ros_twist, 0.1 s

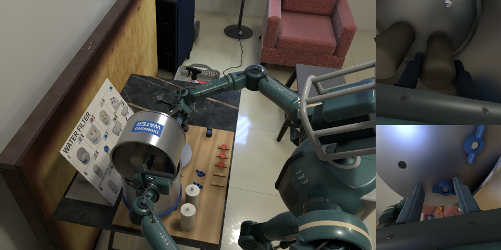R 530 -107 1021, 0 100 1, 65 1 -76, 46. L 531 -1 1010, 0 -99 -12, -100 0 2, 46. Base. Camera 333 682 1836, 12 -72 -69, -98 -20 3

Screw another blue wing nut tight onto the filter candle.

right_twist: {linear: {x: 0.012, y: 0.010, z: -0.028}, angular: {x: 0.00, y: -1.79, z: -0.07}}
right_gripper: {position: 0.042}
left_twist: {linear: {x: 0.000, y: 0.000, z: 0.000}, angular: {x: 0.00, y: 0.00, z: 0.00}}
left_gripper: {position: 0.036}
cmd_vel: {linear: {x: 0.000, y: 0.000}, angular: {z: 0.00}}
